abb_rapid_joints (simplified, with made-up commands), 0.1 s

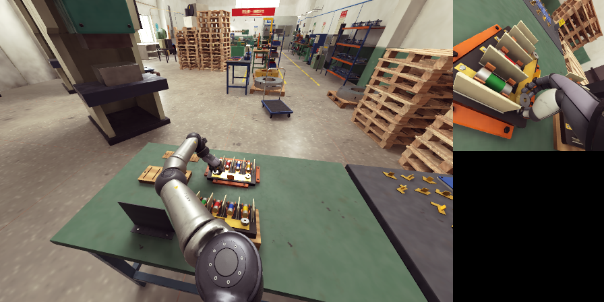R joints 80 36 -82 51 59 -95 108, 219 -624 890, 0 0 -100, -97 26 0, 25, tips 8 21 104, 22 58 105, 4 59 105, -9 37 47. Torso joints 771. Base. Head -80 38. Camera 66 -88 1457, 14 -78 -62, -98 -17 0
MoveAbsJ [80.3,35.8,-81.8,51.1,59.1,-94.5,108.0], v10, fine, tool0;
g_MoveTo 25.4;
Set_thumb [8.4,20.7,104.0];
Set_index [21.7,57.9,105.2];
Set_middle [3.9,59.5,105.3];
Set_ring [-8.7,36.6,46.9];
Set_torso [771.1];
Set_base [0.0,0.0,0.0];
Set_head [-80.0,37.9];

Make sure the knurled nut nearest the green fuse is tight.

MoveAbsJ [80.2,29.9,-83.0,60.8,59.6,-86.1,94.7], v400, fine, tool0;
g_MoveTo 36.7;
Set_thumb [11.4,14.7,104.0];
Set_index [20.7,62.9,105.2];
Set_middle [4.9,63.5,105.3];
Set_ring [-8.7,33.6,51.9];
Set_torso [770.1];
Set_base [-0.1,-0.2,0.0];
